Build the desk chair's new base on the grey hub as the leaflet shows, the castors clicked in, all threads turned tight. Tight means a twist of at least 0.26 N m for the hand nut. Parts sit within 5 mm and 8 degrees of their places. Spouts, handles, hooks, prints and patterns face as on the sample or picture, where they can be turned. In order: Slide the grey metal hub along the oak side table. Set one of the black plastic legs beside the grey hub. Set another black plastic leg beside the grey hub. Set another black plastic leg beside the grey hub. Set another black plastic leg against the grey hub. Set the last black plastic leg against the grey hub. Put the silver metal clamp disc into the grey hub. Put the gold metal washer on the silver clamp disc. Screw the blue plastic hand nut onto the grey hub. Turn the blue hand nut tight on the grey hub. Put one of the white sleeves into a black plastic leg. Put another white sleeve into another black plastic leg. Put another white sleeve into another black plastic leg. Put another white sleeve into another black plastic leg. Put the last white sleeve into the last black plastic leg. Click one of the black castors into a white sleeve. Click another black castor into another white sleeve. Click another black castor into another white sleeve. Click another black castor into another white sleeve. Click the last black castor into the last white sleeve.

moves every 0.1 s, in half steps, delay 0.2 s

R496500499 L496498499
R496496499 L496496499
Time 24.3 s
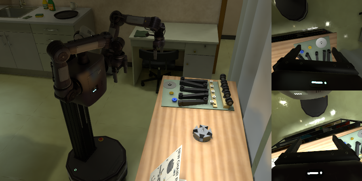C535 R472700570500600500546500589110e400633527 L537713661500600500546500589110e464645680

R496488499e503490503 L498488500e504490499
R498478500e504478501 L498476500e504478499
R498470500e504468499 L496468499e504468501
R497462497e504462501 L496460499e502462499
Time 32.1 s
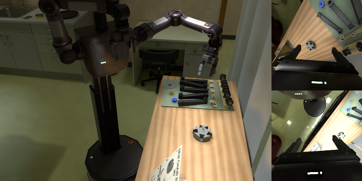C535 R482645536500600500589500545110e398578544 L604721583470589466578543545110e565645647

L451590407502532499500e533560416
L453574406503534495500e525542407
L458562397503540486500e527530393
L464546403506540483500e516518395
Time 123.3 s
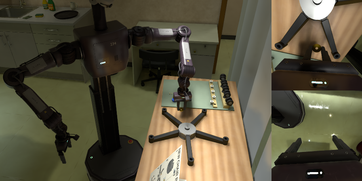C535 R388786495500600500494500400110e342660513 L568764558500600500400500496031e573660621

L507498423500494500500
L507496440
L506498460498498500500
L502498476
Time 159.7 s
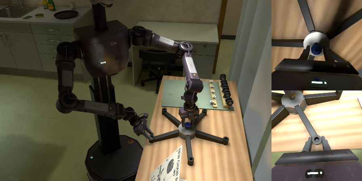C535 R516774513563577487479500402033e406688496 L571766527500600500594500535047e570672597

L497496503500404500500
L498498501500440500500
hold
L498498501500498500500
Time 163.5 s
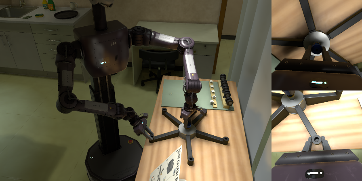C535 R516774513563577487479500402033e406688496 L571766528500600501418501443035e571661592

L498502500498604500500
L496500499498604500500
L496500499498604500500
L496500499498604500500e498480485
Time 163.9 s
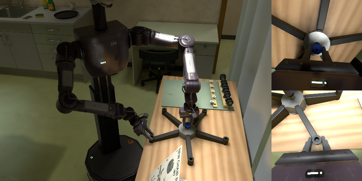C535 R516774513563577487479500402033e406688496 L572766528501600501402500518035e571658591

L496500499498604500500
L494502499498604500500
L494502499498596500500
L496500499498560500500
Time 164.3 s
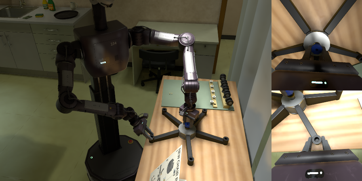C535 R516774513563577487479500402033e406688496 L572766528501600501443500583035e571653589

hold
hold
L496500501498500500500
L496500501498500500512
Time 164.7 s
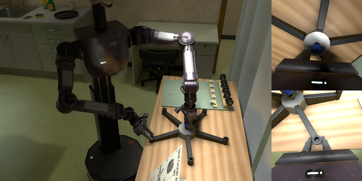C535 R516774513563577487479500402033e406688496 L572766528501600500468500595035e571652588

hold
hold
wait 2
L496498499
L496498499500492500500
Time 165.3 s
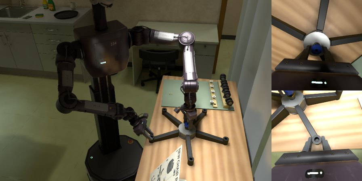C535 R516774513563577487479500402033e406688496 L572766528501600500468500595047e571652588

L498498500500456500500
L498498501500418500500
L497498503500400500500
L498498501500398500500
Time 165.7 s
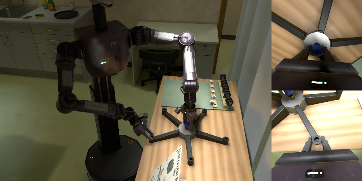C535 R516774513563577487479500402033e406688496 L572766527501600500447501585047e571654589

L498498501500396500500
L498498501500396500500e498514500
L498498501498396500500
L498498501498398500500
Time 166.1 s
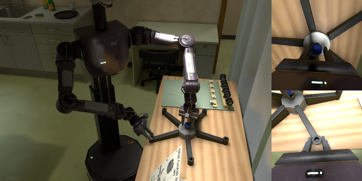C535 R516774513563577487479500402033e406688496 L572766527501600501403500523047e571658591

L498498501500398500500
L498498501500396500500
L498498501500396500500
L498498501500396500500
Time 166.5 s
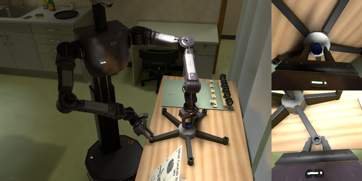C535 R516774513563577487479500402033e406688496 L572766527500600501415501447047e571662593

L496498501500396500500e498508500
L496498501500398500500
L498496500500398500500
L498498501500396500500
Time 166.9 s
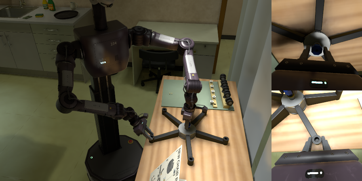C535 R516774513563577487479500402033e406688496 L571766528500600501477500403047e571664594

L498498501498396500500
L498498501500396500500
L498498501500398500500
L498498501500398500500
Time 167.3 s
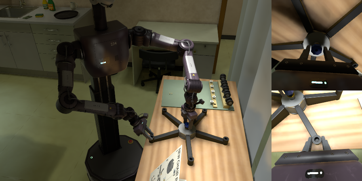C535 R516774513563577487479500402033e406688496 L571766527500600500553500415047e571668596

L498498501500396500500e497510497
L498498500500396500500
L496498501500398500500
L498498501498396500500
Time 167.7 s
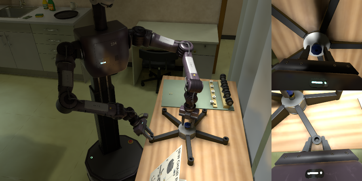C535 R516774513563577487479500402033e406688496 L572766527500600500597500477047e570671597

L498498501498396500500
L498498501500396500500e496510493
L498498501500396502500
L498498501500404500500
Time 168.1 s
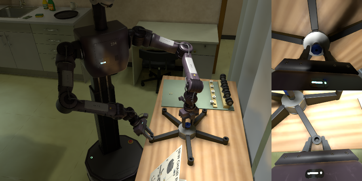C535 R516774513563577487479500402033e406688496 L572766527501600499585500553047e570673598

L498498501500440500500
hold
hold
L498498501500500500460
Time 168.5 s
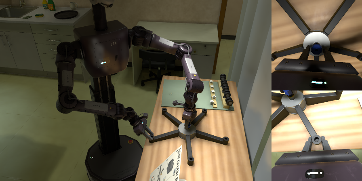C535 R516774513563577487479500402033e406688496 L572766527501600500544500590047e569675598

L498498501500500500460
L498498501500500500460
L496496501500500500460
L498496501500500500490
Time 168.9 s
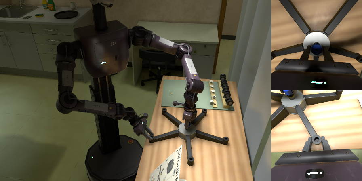C535 R516774513563577487479500402033e406688496 L572766527500600500543500590035e569675598

L498496501500500500490
L498496501500500498490
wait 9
L498496501500532500500
L498496501500566500500
L496496501500576498500
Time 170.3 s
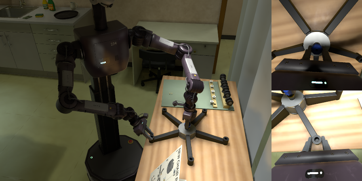C535 R516774513563577487479500402033e406688496 L572766527500600500552500586035e569675598

L498496501500576498500
L498496501500576498500e502486490
L498496501500576498500
L498496501500576498500
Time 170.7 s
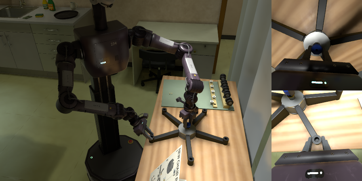C535 R516774513563577487479500402033e406688496 L571766527500600499590500543035e570673598

L498496501500572498500
L498496501500554498500
L500496502500536498500
L500496502499526498500
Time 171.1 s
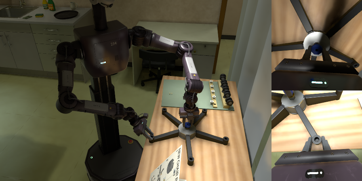C535 R516774513563577487479500402033e406688496 L571766527499600500600501494035e570671597

L500496502499524498500
L498496501500526498500
L498496501500530498500
L498496501499546498500
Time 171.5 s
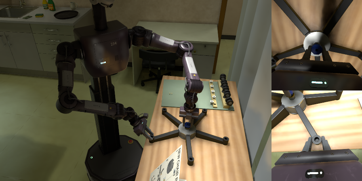C535 R516774513563577487479500402033e406688496 L571766527499600500596501474035e570670597

L498496501499564498500
L498496501500574498500e501486488
L498496500499576498500
L498496500499576498500
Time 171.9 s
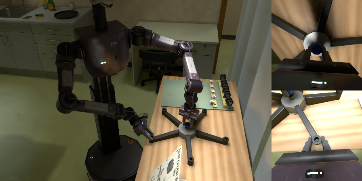C535 R516774513563577487479500402033e406688496 L571766527499600500576501435035e571669596

L498496500499576498500
L498496500499576498500
L498496500498574500500
L498496500498554500500
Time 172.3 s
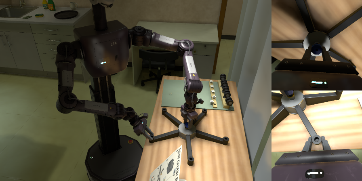C535 R516774513563577487479500402033e406688496 L571766528499600501528501404035e571667595

L498496501498534500500
L498496501498528500500
L498496501498526500500
L498496501498524500500
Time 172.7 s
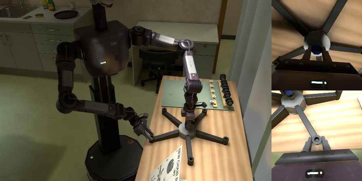C535 R516774513563577487479500402033e406688496 L571766527499600501495501400035e571666594

L498496500498528500500
L498496500498546500500e500488492
L498496500498566500500
L498496500498574500500
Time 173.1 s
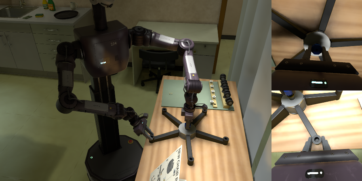C535 R516774513563577487479500402033e406688496 L571766528499600501470501405035e571664594

L498496500498572500500
L498496500498554500500
L498496500498536500500
L498496501498526500500
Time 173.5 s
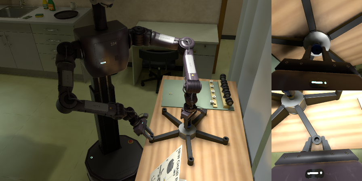C535 R516774513563577486479500402033e406688496 L572766528500600501428501431035e571662593

L498496501498524500500
L498496501498526500500
L496496499498530500500
L496496499498546500500
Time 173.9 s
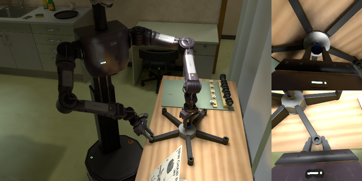C535 R516774513563577486479500402033e406688496 L572766528500600501415501447035e571662592

L498496500498562500500
L498496501498552500500
L498496501498534500500e500490494
L498496501498526500500
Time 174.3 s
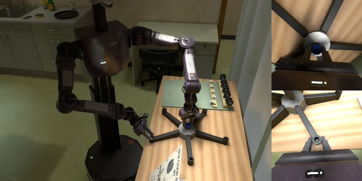C535 R516774513563577486479500402033e406688496 L572766528500600501402501482035e571660592

L496496501498526500500
L496496499498526500500
L496496499498528500500
L498496500498546500500
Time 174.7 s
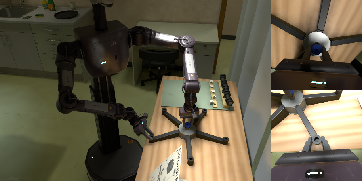C535 R516774513563577487479500402033e406688496 L572766528501600501400501502035e571659591

L496496499500566500500
L496496499500574500500
L496496501498576500500
L498496501500576500500
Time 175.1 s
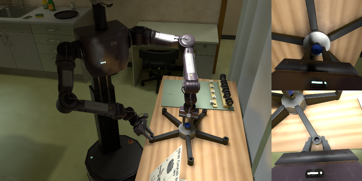C535 R516774513563577487479500402033e406688496 L572766527501600501411500545035e571657590

L496496501500572500500
L496496501500554500500e497488489
L496496501500536500500
L496496501500528500500
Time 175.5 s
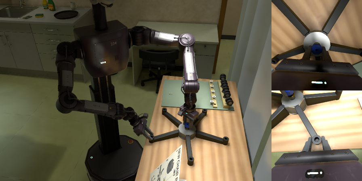C535 R516774513563577487479500402033e406688496 L572767527501600500443500582035e571654589

L496496501500526500500
R498498501500500500500 L498498501500500500500
hold
hold
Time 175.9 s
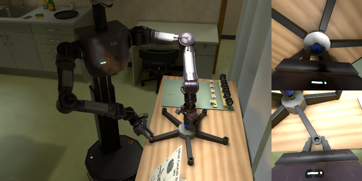C535 R516774513563577486479500402033e406688496 L572767527501600500454500589035e571654588

hold
hold
L498498501500502500500
L498498501500516500500
L498498501500530500500
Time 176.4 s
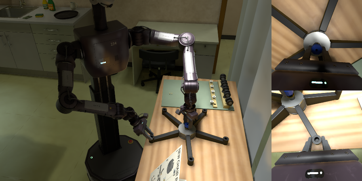C535 R516774513563577486479500402033e406688496 L572766527501600500453500588035e571654589

L496498501500524500500
hold
hold
L498498501500510500500
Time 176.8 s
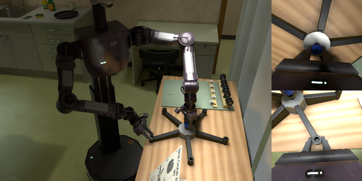C535 R516774513563577486479500402033e406688496 L572767527501600500465500594035e571653588

L498498501500516500500
L497498503500514500500
hold
hold
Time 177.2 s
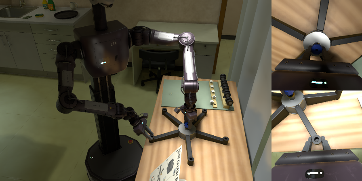C535 R516774513563577486479500402033e406688496 L572767527501600500470500595035e571653588

R498498500500500500540 L496498501500502500500
R498498500500500500540
R498498500500500500540 L498498501500500500500
R498498500500500498540
R498500501500498500531
R495500503
